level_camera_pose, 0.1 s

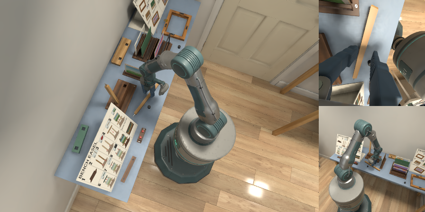R 81 1464 597, 14 97 -21, 83 -23 -51, 36. Base. Camera 1525, 8 94 33, 100 -9 0
R520866399514597479583477449036 B500500500

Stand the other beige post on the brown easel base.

R520866400530595489579469448036
